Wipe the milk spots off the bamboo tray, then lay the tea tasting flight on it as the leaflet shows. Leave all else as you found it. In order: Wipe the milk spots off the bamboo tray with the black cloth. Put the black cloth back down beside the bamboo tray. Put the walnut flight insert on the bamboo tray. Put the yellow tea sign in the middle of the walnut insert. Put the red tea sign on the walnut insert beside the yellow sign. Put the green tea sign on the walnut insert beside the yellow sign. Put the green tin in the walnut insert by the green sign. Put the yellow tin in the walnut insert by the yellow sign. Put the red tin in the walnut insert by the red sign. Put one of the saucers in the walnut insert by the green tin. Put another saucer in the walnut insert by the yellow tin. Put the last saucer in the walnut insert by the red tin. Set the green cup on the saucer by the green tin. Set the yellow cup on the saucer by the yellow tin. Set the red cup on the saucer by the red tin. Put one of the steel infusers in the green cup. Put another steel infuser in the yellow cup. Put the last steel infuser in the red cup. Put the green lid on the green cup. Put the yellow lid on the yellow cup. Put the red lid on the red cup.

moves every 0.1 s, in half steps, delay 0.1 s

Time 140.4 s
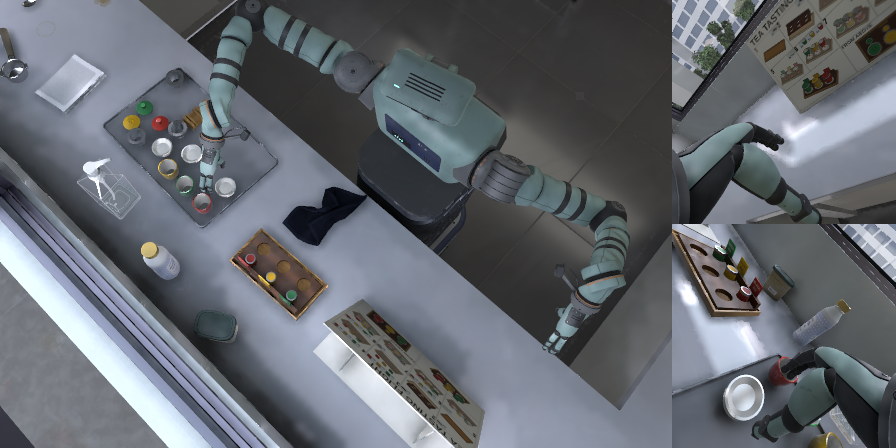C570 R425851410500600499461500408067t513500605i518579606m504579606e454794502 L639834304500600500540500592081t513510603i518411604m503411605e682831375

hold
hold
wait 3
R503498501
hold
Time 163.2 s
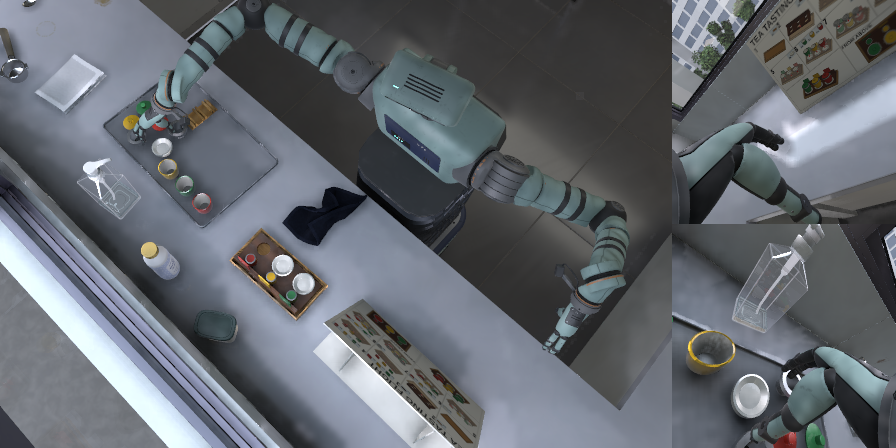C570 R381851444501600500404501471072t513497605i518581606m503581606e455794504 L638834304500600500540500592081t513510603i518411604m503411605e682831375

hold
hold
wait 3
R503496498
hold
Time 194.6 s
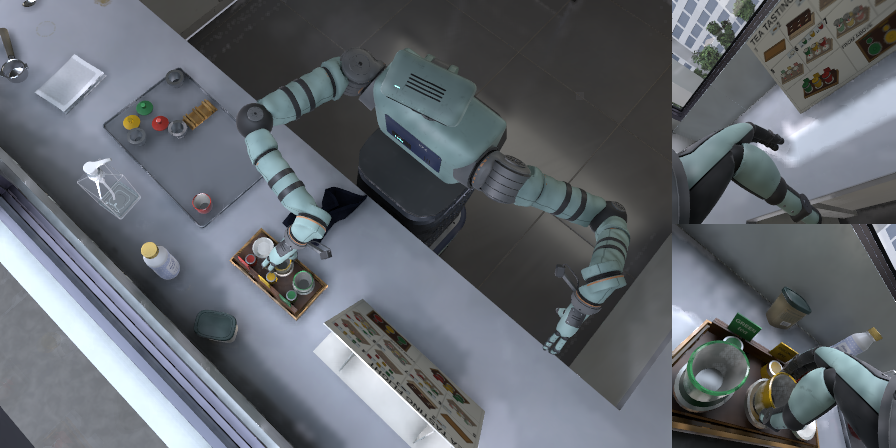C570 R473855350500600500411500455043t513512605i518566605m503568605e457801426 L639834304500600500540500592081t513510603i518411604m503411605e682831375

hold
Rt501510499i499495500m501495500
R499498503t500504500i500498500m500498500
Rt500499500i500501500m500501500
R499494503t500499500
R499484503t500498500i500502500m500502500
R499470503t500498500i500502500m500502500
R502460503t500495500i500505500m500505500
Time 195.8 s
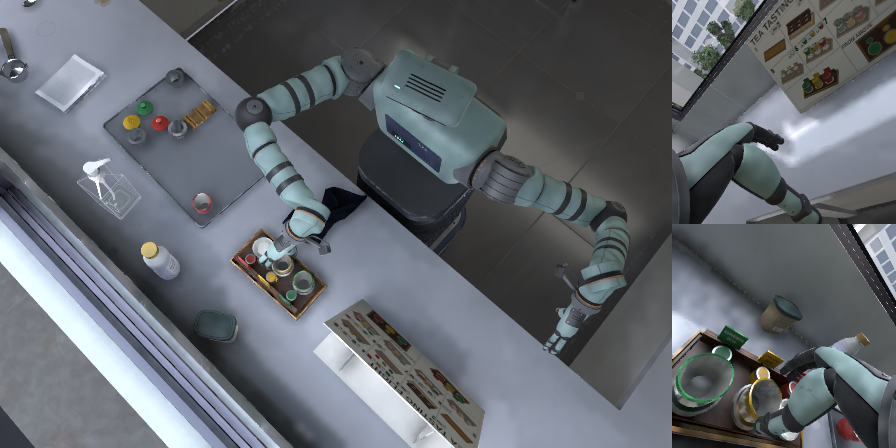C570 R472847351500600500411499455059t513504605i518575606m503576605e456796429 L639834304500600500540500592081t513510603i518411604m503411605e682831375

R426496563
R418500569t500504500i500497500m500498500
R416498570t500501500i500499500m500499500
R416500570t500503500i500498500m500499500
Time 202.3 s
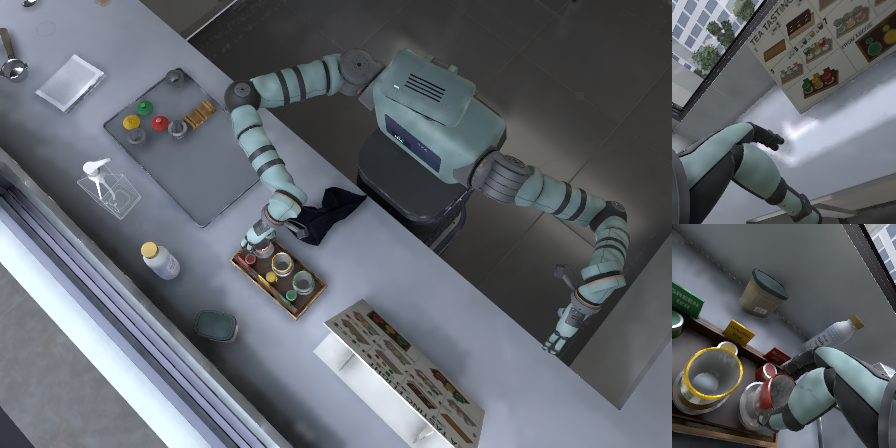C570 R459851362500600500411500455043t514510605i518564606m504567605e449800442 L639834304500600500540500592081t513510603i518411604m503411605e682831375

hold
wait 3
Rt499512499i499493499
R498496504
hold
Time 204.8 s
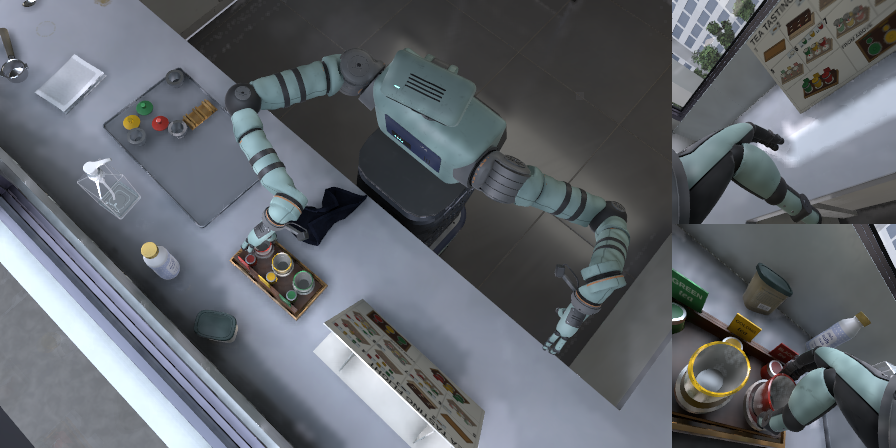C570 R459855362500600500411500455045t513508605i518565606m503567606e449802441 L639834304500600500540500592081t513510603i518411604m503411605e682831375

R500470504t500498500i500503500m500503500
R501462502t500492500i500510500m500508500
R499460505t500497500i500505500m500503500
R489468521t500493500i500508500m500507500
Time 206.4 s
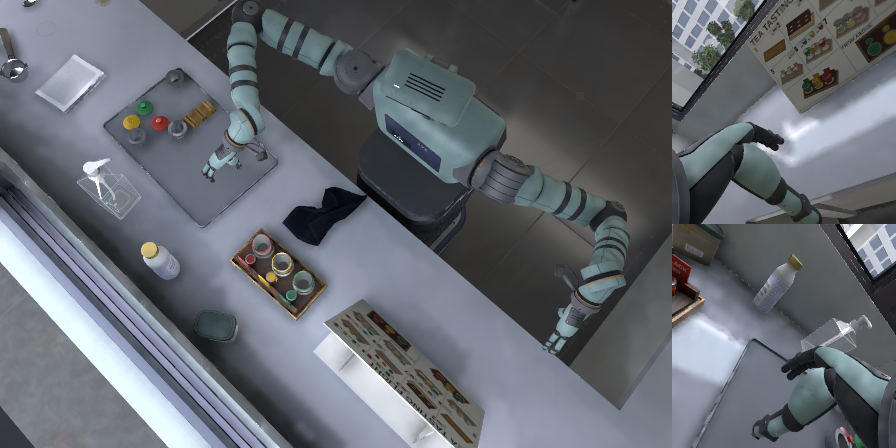C570 R431846414500600500410500455067t513500605i518579605m503579606e452793497 L639834304500600500540500592081t513510603i518411604m503411605e682831375

R450498596
R450498596
R450500596
R450500596
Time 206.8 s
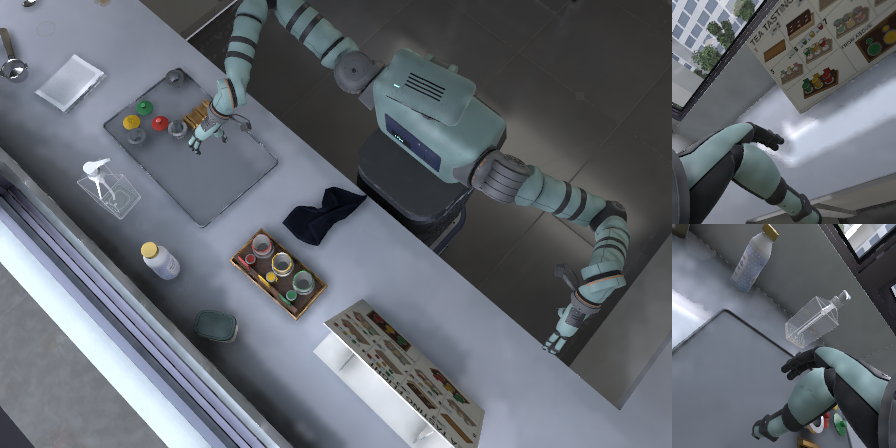C570 R420846435500600500411500455067t513500605i518579605m503579606e464786514 L639834304500600500540500592081t513510603i518411604m503411605e682831375

R450500596e543486537
R452498595
R452498595
R451500597
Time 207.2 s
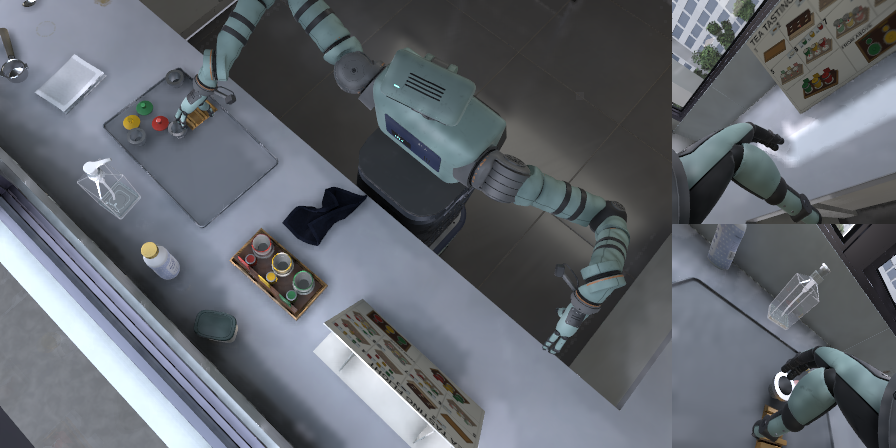C570 R409847456500600500410500455067t513500605i518579605m503579606e473783522 L639834304500600500540500592081t513510603i518411604m503411605e682831375

R450500596
R452500595
R452500595
R451498597
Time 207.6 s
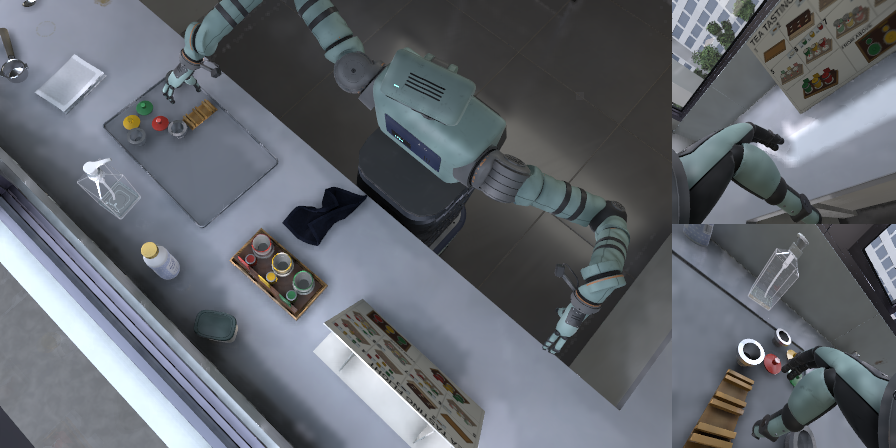C570 R398847477501600500410500456067t513500605i518579605m503579606e478781525 L639834304500600500540500592081t513510603i518411604m503411605e682831375

R454498594e493520504
R459498583
R464498568
R475498548
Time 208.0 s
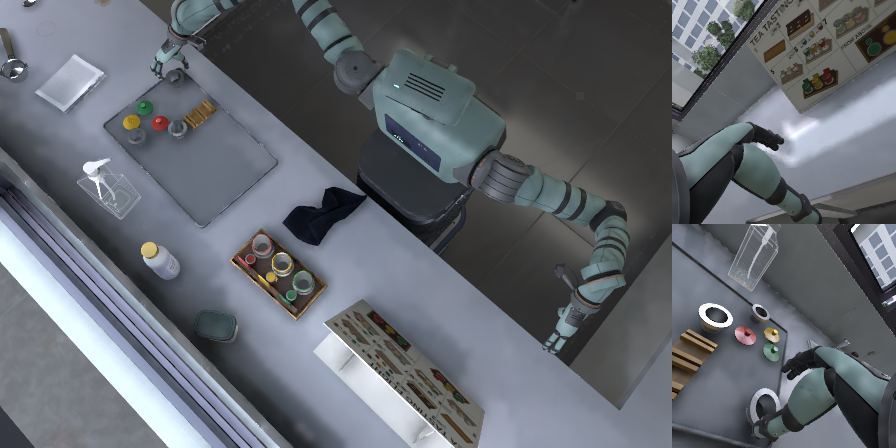C570 R388847496501600500410500455067t513500605i518579605m503579606e477785525 L638833304500600500540500592081t513510603i518411604m503411605e682831375

R485498530
R495496515501500502500
hold
hold
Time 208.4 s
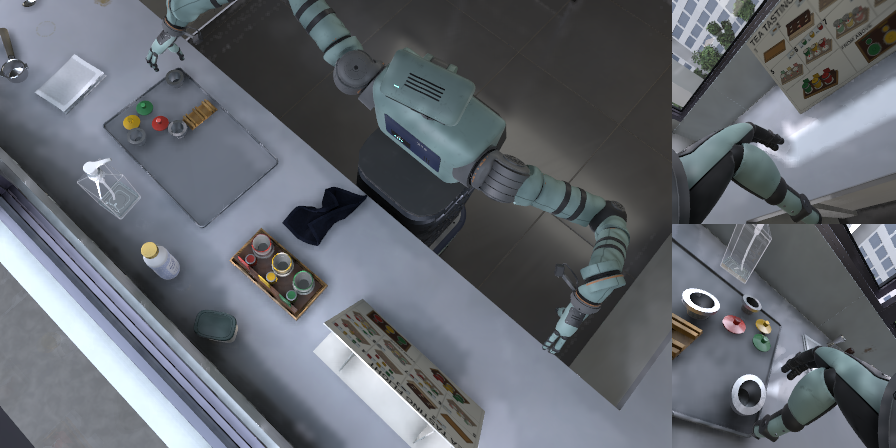C570 R385847501500600500411500455067t513500605i518579605m503579606e475786524 L638833304500600500540500592081t513510603i518411604m503411605e682831375

R503498501
hold
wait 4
R503498498
hold
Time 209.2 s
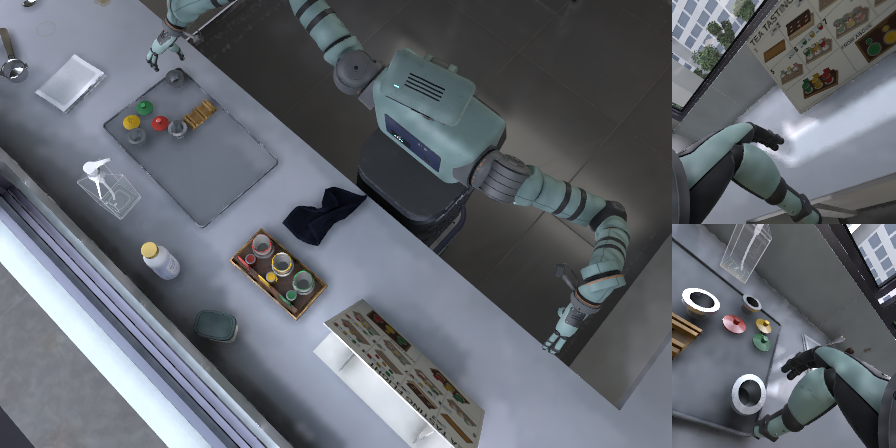C570 R385848501500600500410500455067t513500605i518579605m503579606e475786525 L639833304500600500540500592081t513510603i518411604m503411605e682831375

hold
hold
R504504495
R506514487
R506526480
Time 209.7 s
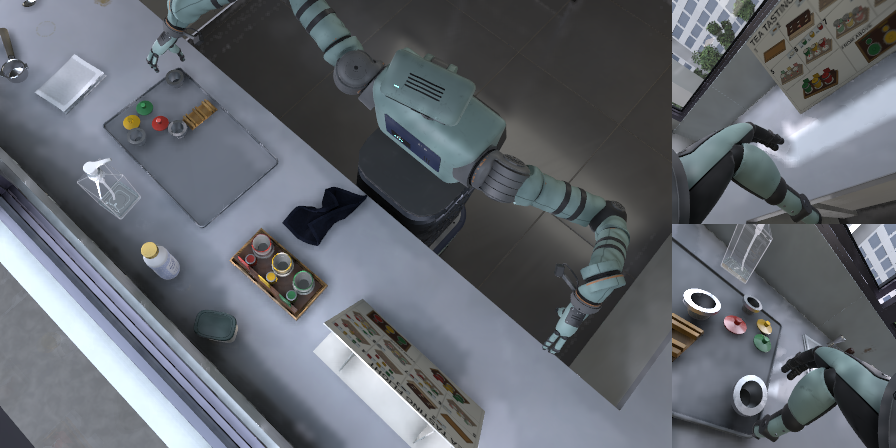C570 R385848500500600500410500455067t513500605i518579605m503579606e475786525 L639833304500600500540500592081t513510603i518411604m503411605e682831375

R507534477
R505536485
R503534493t500501500i500496501m500498500
R502524499t500503499i500494500m500496499
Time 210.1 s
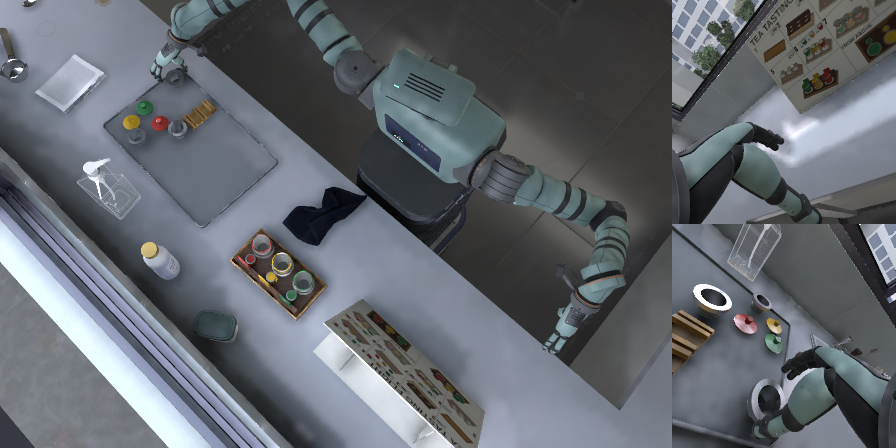C570 R386856496500600500410500455067t513500605i518579605m503579606e473787523 L638834304500600500540500592081t513510603i518411604m503411605e682831375

R501516502i500495500
R501506502t500503500m500497500
R501500502t500504500i500498500m500498500
Rt500502500i500500501
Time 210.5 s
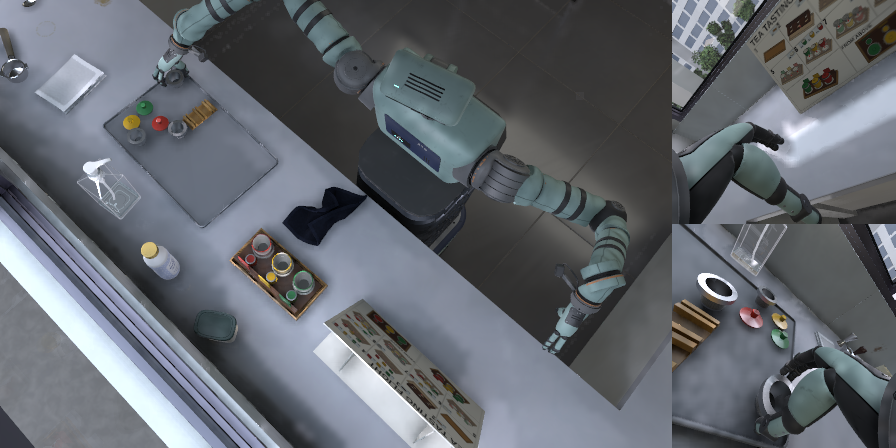C570 R386860496500600500410500455059t513503604i518574605m503575605e472787522 L638833304500600500540500592081t513510603i518411604m503411605e682831375

Rt500506500i500494500m500495500
Rt500510500i500494500m500490500
Rt500505500i500490499m500493500
Rt500499500i500495500m500501500
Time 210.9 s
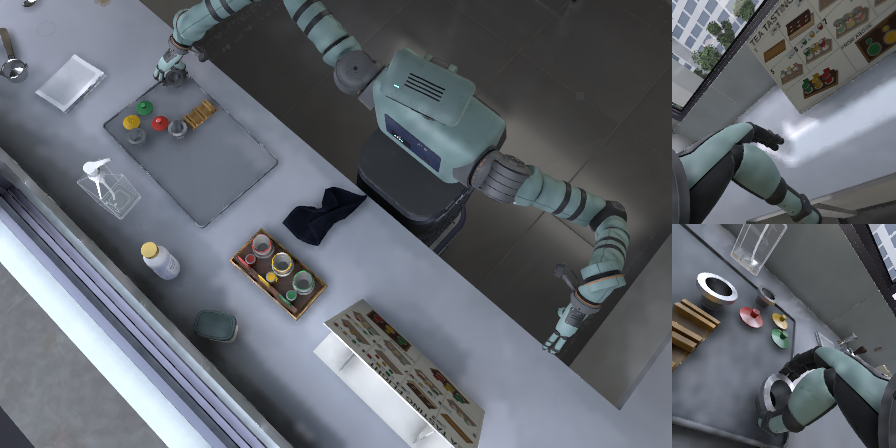C570 R386860496500600500410500455049t513508605i518569605m503570605e472787522 L639833304500600500540500592081t513510603i518411604m503411605e682831375

Rt500504500i500499500m500499500
Rt500510500i500498500m500499500
Rt501515499i500495499m500496499
Rt501512499
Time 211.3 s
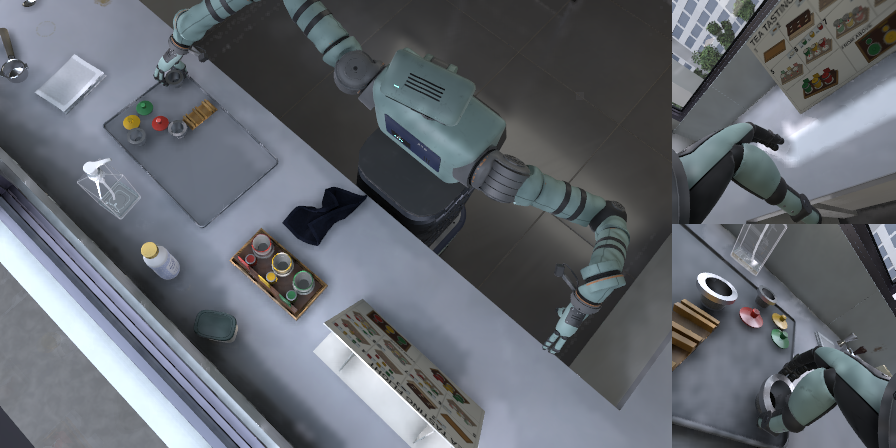C570 R386860496500600500410500455048t513508605i518568605m503570606e472787522 L639833304500600500540500592081t513510603i518411604m503411605e682831375

Rt501512499i499493499m500495499
hold
hold
R503480498t500511499
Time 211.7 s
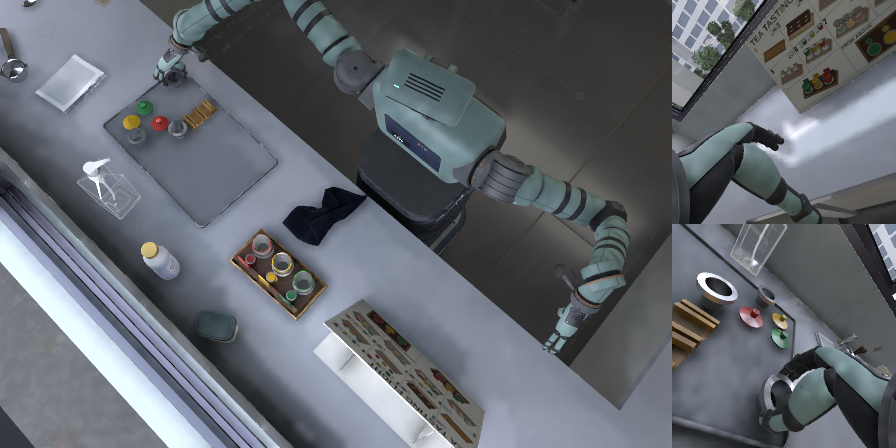C570 R386860496500600500410500455047t513509605i518568605m503570605e472787522 L639833304500600500540500592081t513510603i518411604m503411605e682831375

R508464493
R521456473
R534454449
R546464430
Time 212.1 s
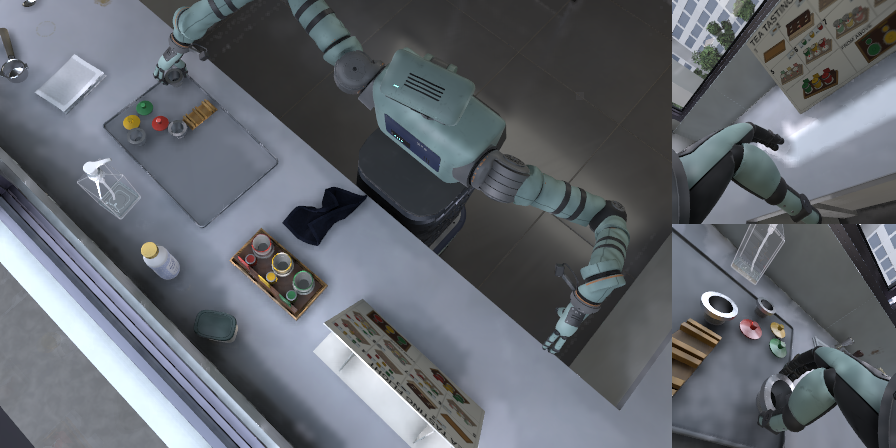C570 R389853492500600500410500456047t513509605i517568605m503570605e474786524 L638833304500600500540500592081t513510603i518411604m503411605e682831375

R553478418e515486505
R558486414e508492502
R558488414
R558490414
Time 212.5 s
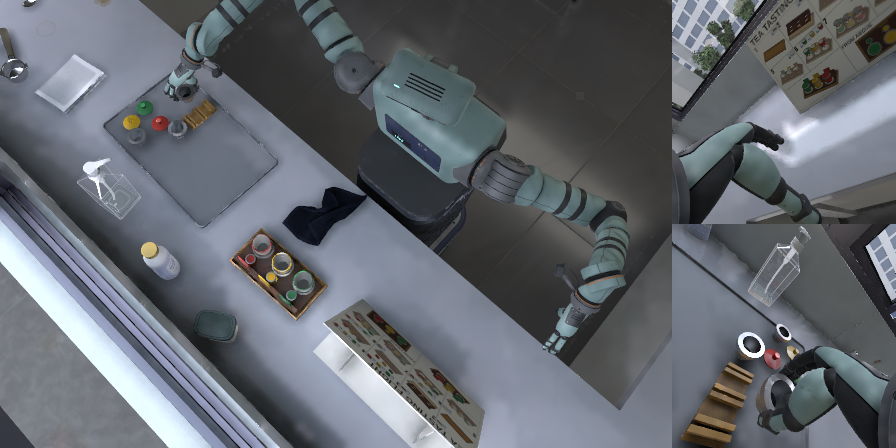C570 R401849474499600501410500456047t513509605i517568605m503570605e478782525 L639834304500600500540500592081t513510603i518411604m503411605e682831375

R557490412
R557488412
R558488414
R558490414
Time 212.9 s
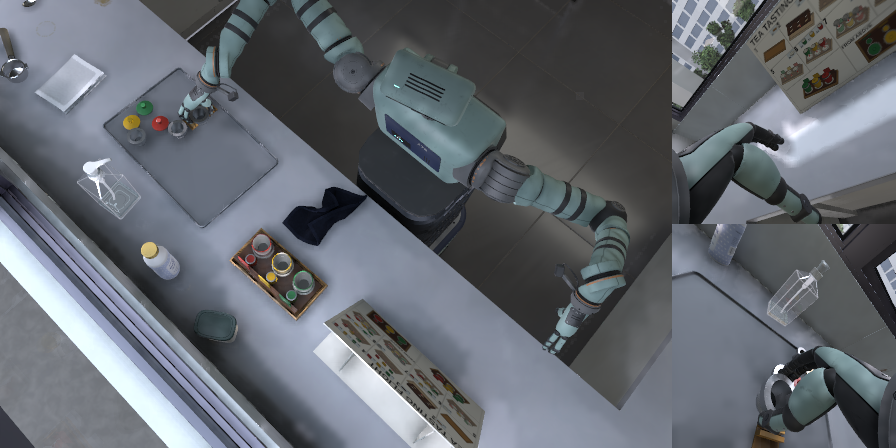C570 R413847454499600501410500456047t513509605i517568605m503570605e476781523 L639834304500600500540500592081t513510603i518411604m503411605e682831375

R558490414
R558488414
R555488413
R555488413
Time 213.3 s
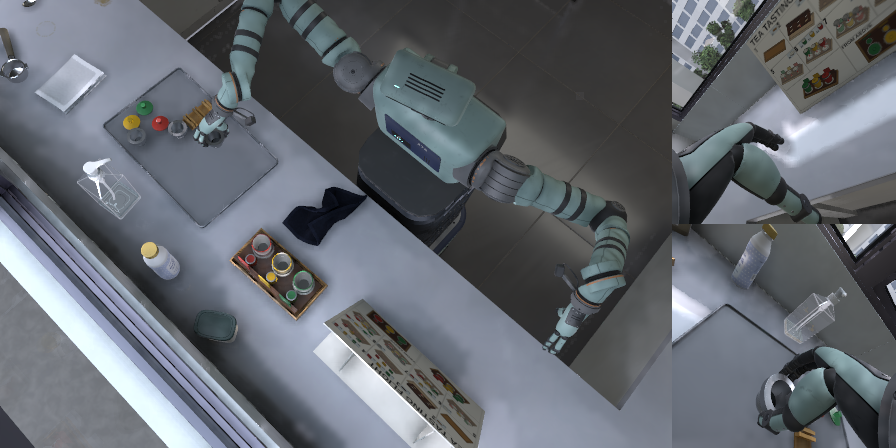C570 R425845435499600500410500456047t513509605i517568605m503570605e468784517 L639834304500600500540500592081t513510603i518411604m503411605e682831375

R556490415
R558490414499498498500e444530427
R558488414e448522414
R558486414
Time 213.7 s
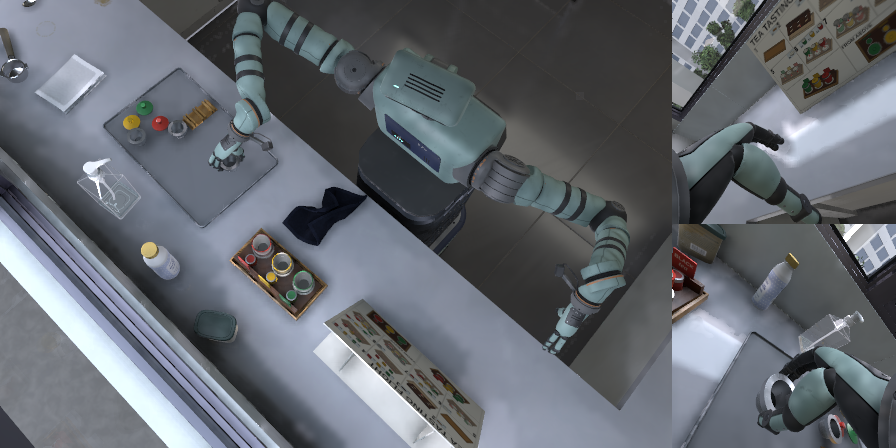C570 R437843415500600500411500455047t513509605i517568605m503570605e455791503 L639834304500600500540500592081t513510603i518411604m503411605e682831375

R558488414
R556490415
R556490415
R556488415
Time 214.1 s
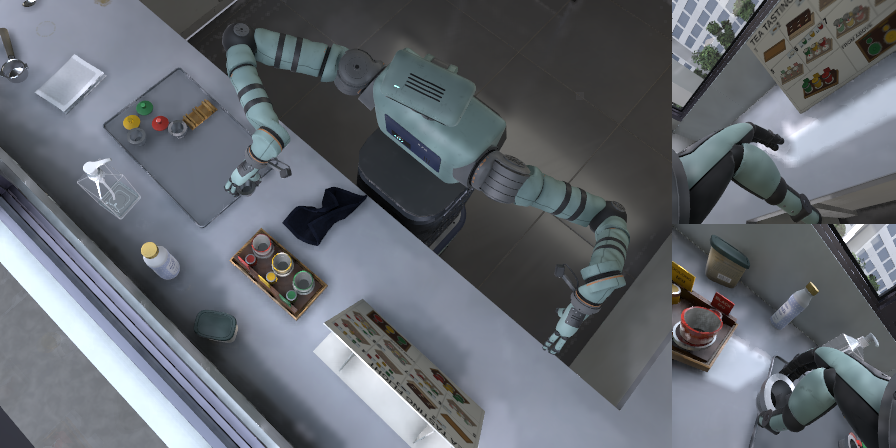C570 R450841396500600500411500455047t513509605i517568605m503570605e447795481 L639834304500600500540500592081t513510603i518411604m503411605e682831375

R556488415
R557488416
R557488416
R557488416
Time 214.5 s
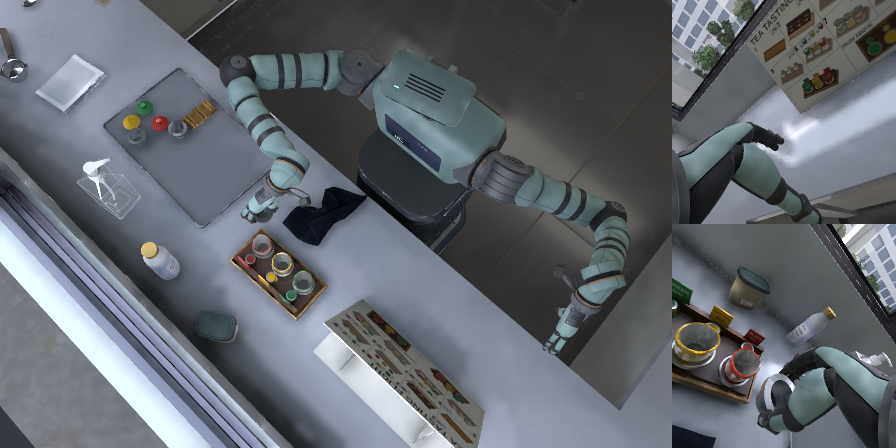C570 R462840377500600501411500455047t513509605i517568605m503570605e446794456 L639834304500600500540500592081t513510603i518411604m503411605e682831375

R556488415
R556488415
R555488417
R555488417
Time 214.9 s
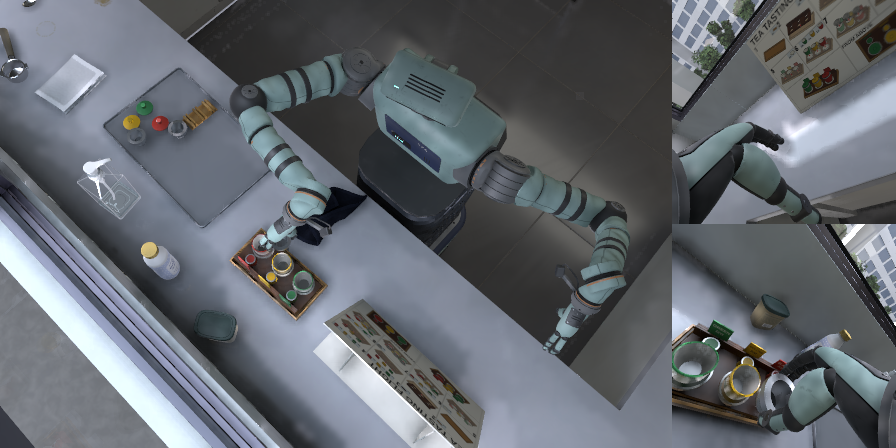C570 R474838357500600501411500455047t513509605i517568605m503570605e454792434 L639834304500600500540500592081t513510603i518411604m503411605e682831375

R553492418
R545504431
R533516447
R518520472
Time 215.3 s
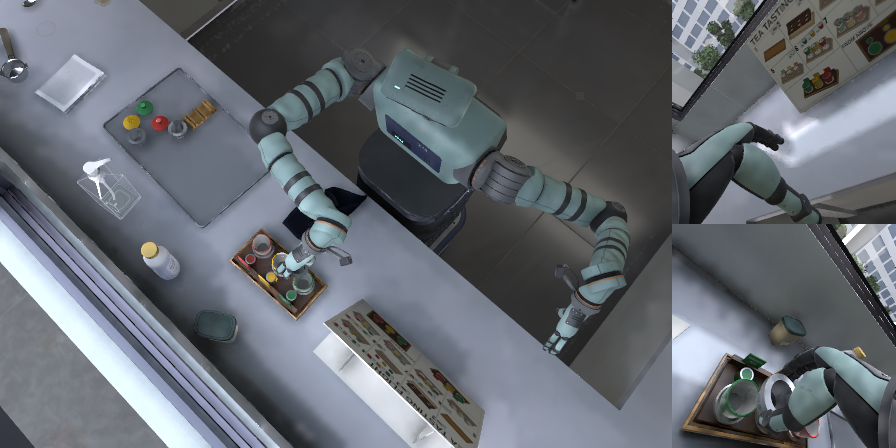C570 R485838340500600501411501455047t513509605i517568605m503570605e467792417 L639834304500600500540500592081t513510603i518411604m503411605e682831375

R506520491
R500512500
R499502503497500499500
hold
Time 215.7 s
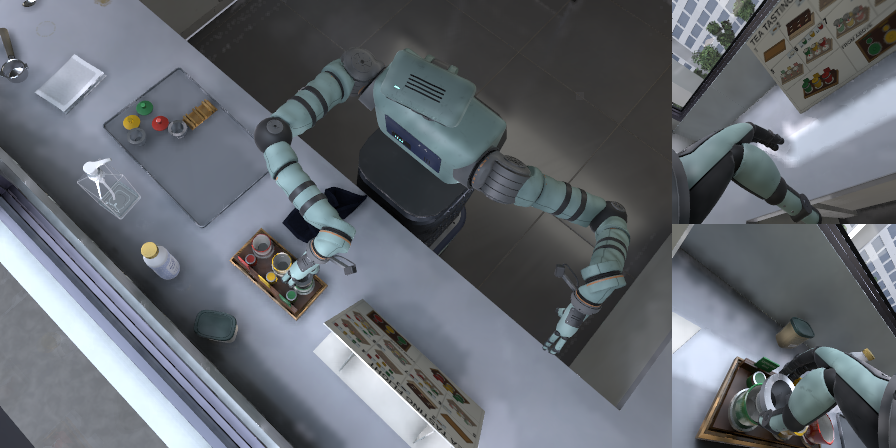C570 R487842337500600500411500455047t513509605i517568605m503570605e470795413 L639834304500600500540500592081t513510603i518411604m503411605e682831375

hold
hold
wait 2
R498496504
R496496505
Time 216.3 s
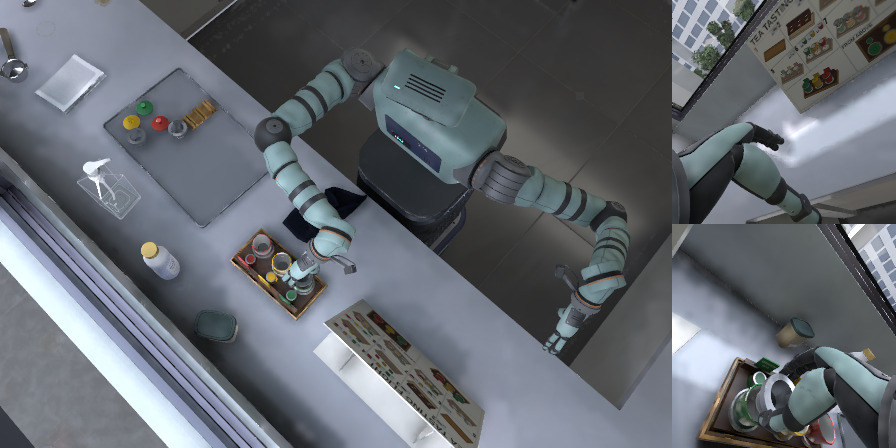C570 R487842337500600500411500455047t513509605i517568605m503570605e469795413 L639834304500600500540500592081t513510603i518411604m503411605e682831375

R499496505
hold
hold
hold
R499500503
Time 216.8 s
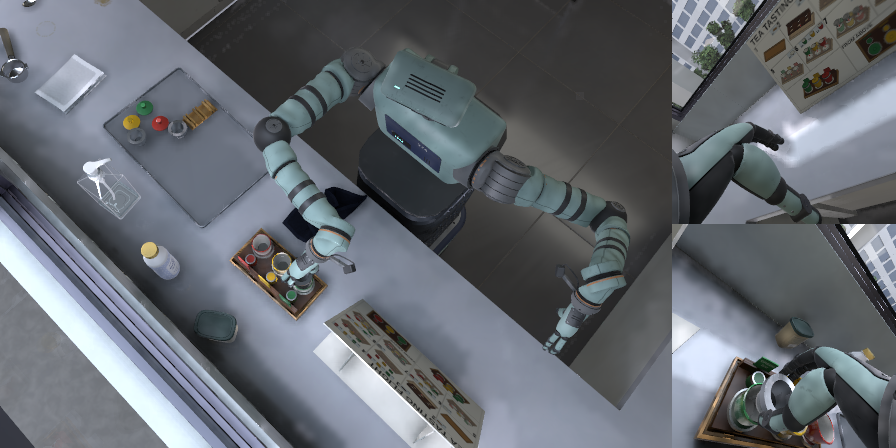C570 R487842338500600500411500455047t513509605i517568605m503570605e469795413 L639834304500600500540500592081t513510603i518411604m503411605e682831375

R501504502
R501506502
R501508502e501516495
R501508502
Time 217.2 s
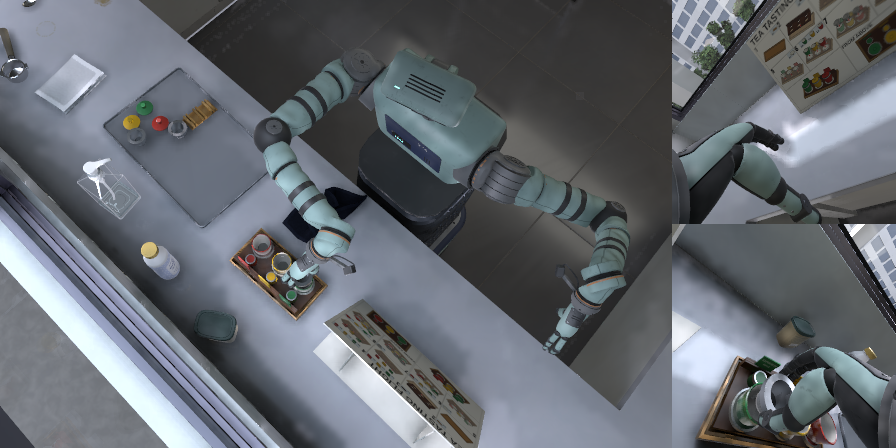C570 R487843337500600500411500455047t513509605i517568605m503570605e469795413 L639834304500600500540500592081t513510603i518411604m503411605e682831375

R499508503
R499508503
R499508503
R499508503
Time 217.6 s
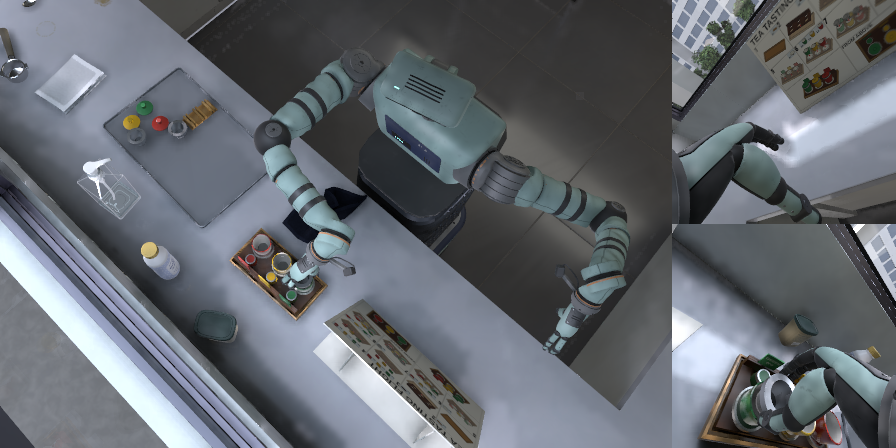C570 R487846337500600500411500455047t513509605i517568605m503570605e469798413 L639834304500600500540500592081t513510603i518411604m503411605e682831375

R500508504
R500508504
R499508503
R501506502
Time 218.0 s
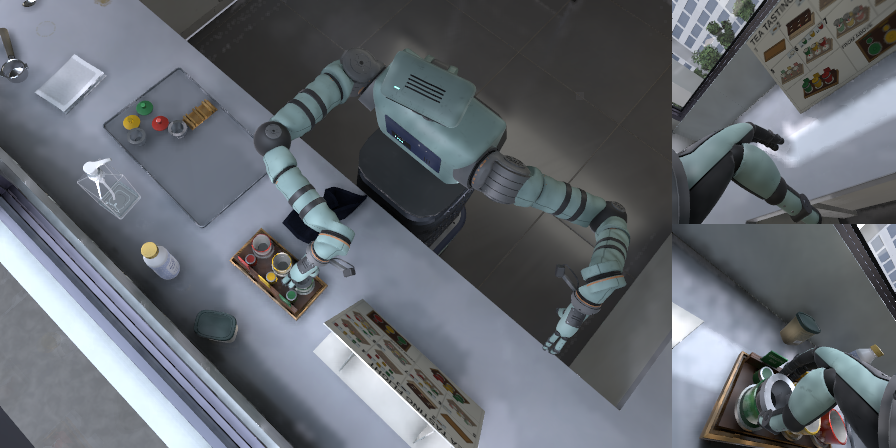C570 R487848337500600500411500455047t513509605i517568605m503570605e469799413 L639834304500600500540500592081t513510603i518411604m503411605e682831375

R501506502
R499508503
R500508504
R500504504
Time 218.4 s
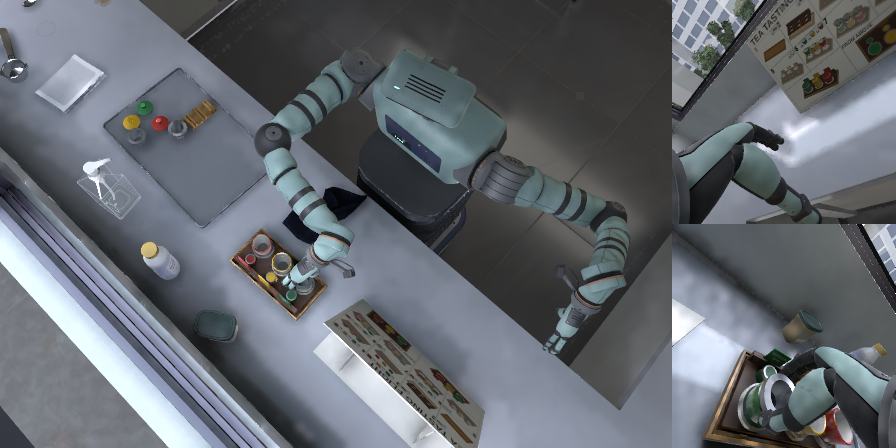C570 R487851337500600500411500455047t513509605i517568605m503570605e469801413 L639834304500600500540500592081t513510603i518411604m503411605e682831375

hold
Rt499511499i500493500
hold
Rt499509499i500494500m501496500
Rt500503500i500498500m500498500
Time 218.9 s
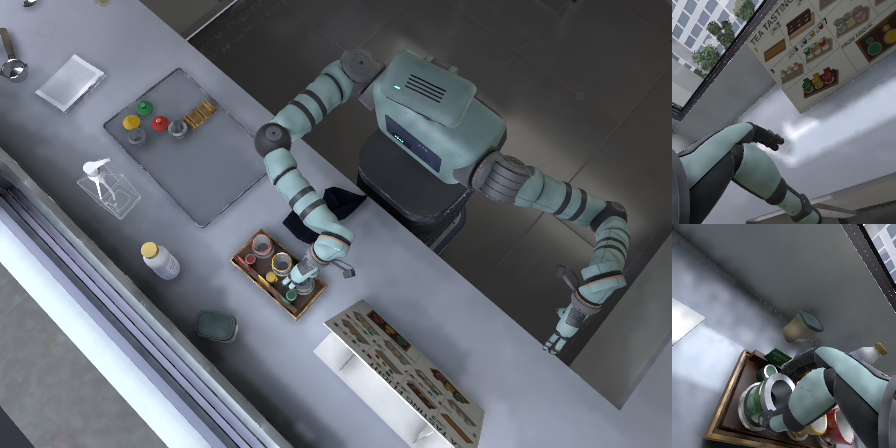C570 R487851337500600499411500455047t512509605i518568605m503570605e469801413 L639834304500600500540500592081t513510603i518411604m503411605e682831375

R499498503t501500500i500501500m500501500
Rt501499500
R500496504t500498500i500502500m500502500
R500484504t500498500i500503500m500503500
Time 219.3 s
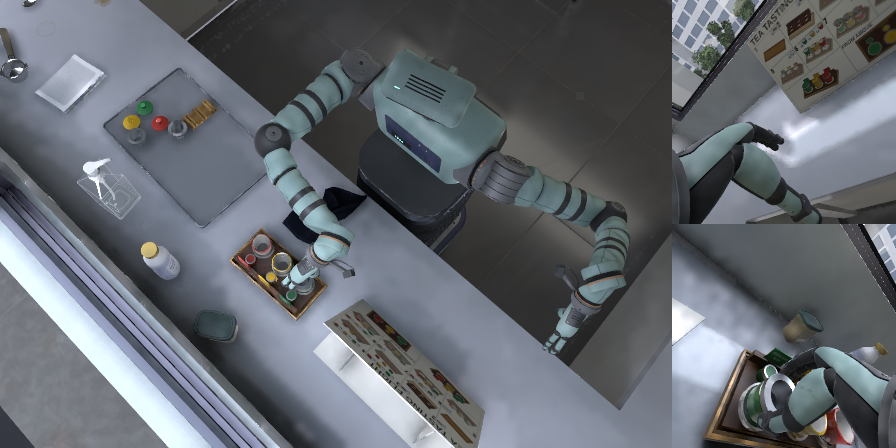C570 R487851337500600500411500455050t513508604i518569605m503571605e469801413 L639834304500600500540500592081t513510603i518411604m503411605e682831375

R499470503t500495500i500507500m500505500
R499462505t500491500i500510500m500509500
R496462512m500506500
R478472532t500495500
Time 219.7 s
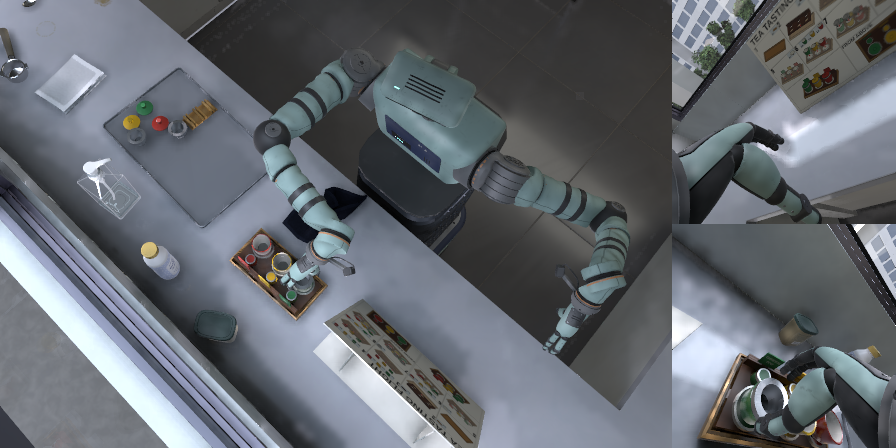C570 R487845338500600500411500455064t513501605i518577606m503578605e469798413 L639834304500600500540500592081t513510603i518411604m503411605e682831375

R458484554500502500500
R443494572500504500500
R434500584t500501500i500499500m500499500
R433502590503504501500t500504500i500498500e446506584
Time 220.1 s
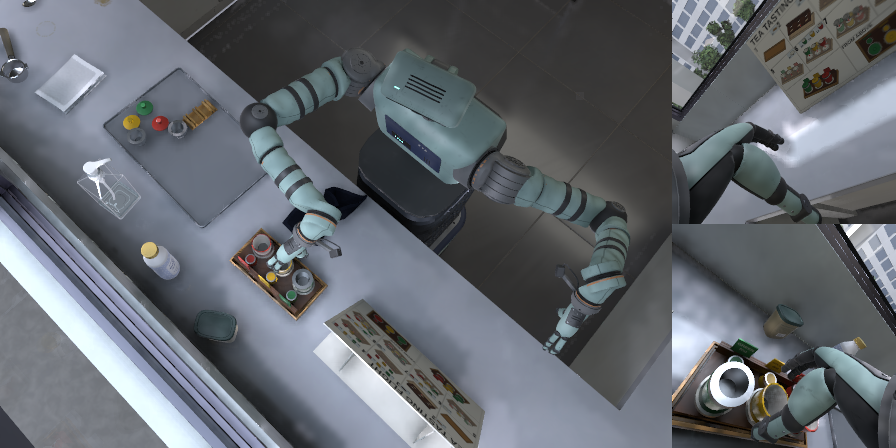C570 R477843350500600499410500456069t513498605i518580605m503580605e460795423 L639834304500600500540500592081t513510603i518411604m503411605e682831375

R433500590503506501500t500501500i500499500
R432502588
R432504588502504499500t500499500
R432502588502504499500
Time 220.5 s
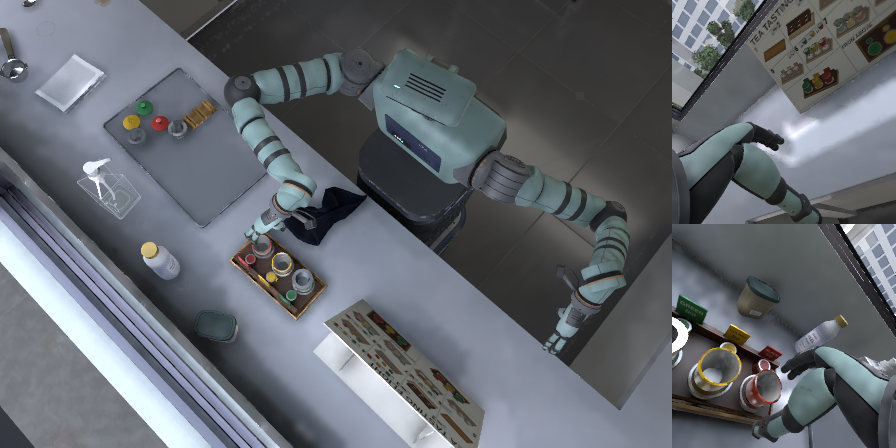C570 R462843369500600499409499459067t513500605i518579605m503579605e450795443 L639834304500600500540500592081t513510603i518411604m503411605e682831375

R430502589502504499500
R432502588501504502500
R434500587501504502500
R434500587502504499500
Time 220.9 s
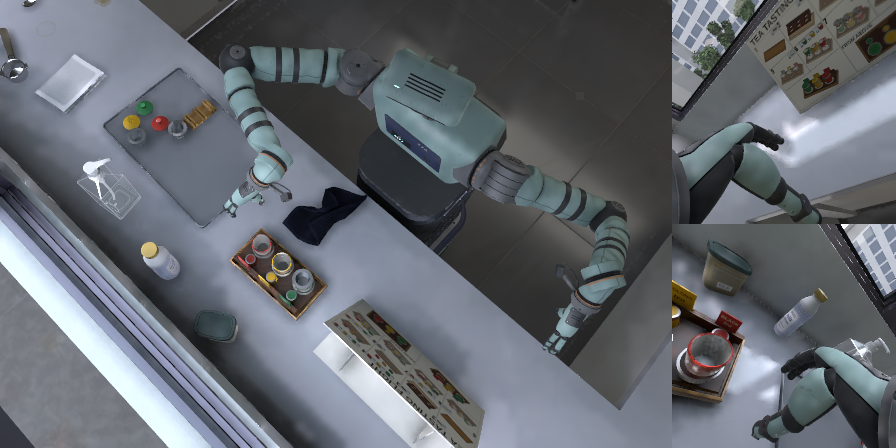C570 R447844388499600499408499461067t513500605i518579605m503579605e445796466 L639834304500600500540500592081t513510603i518411604m503411605e682831375

R432502588502504499500
R432502588500504500500
R434500587500504500500
R434500587501504502500
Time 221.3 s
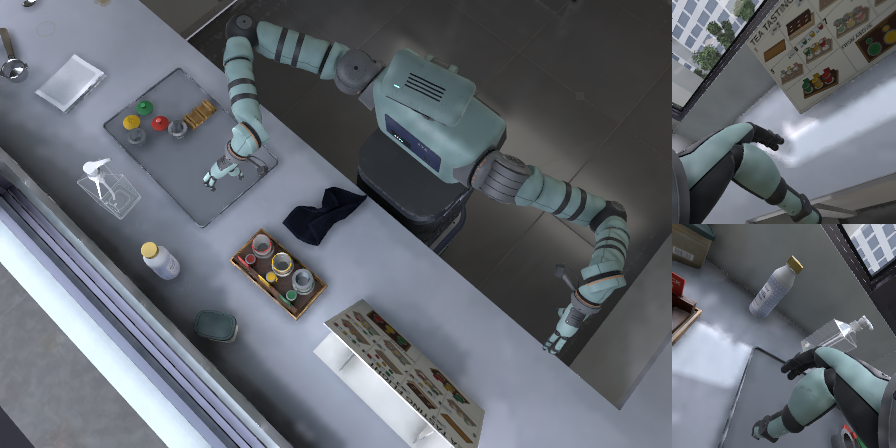C570 R434845404500600500407500463067t513500605i518579605m503579605e448795488 L639834304500600500540500592081t513510603i518411604m503411605e682831375

R434502587501504502500
R434500587500504500500
R434500587500504500500
R434500587500504500500
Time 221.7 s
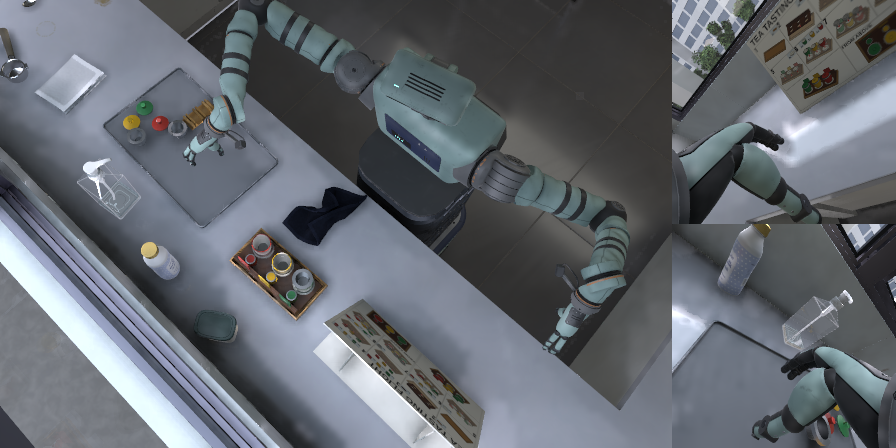C570 R417846425500600500406500466067t513500605i518579605m503579605e456791504 L639834304500600500540500592081t513510603i518411604m503411605e682831375

R434500587500504500500
R434500587500506500500
R435502586
R443502576501504502500
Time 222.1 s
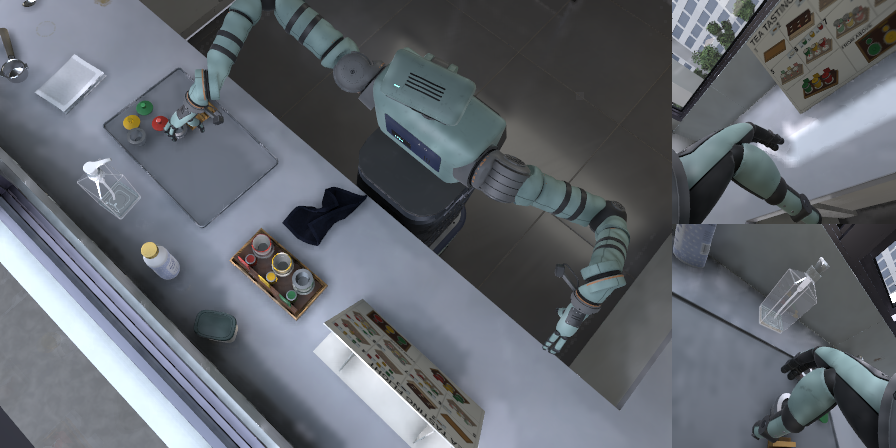C570 R402847444501600500405501469067t513500605i518579605m503579605e463787513 L639834304500600500540500592081t513510603i518411604m503411605e682831375

R451500565
R464498548501502502500
R478496530
R490498515
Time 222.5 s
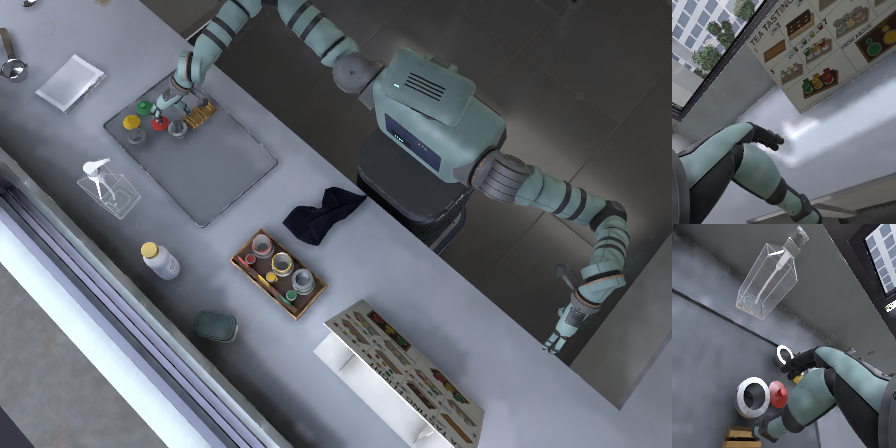C570 R392847457500600500404500471067t513500605i518579605m503579605e465786515 L639833304500600500540500592081t513510603i518411604m503411605e682831375

R499498505
hold
hold
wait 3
R503498498
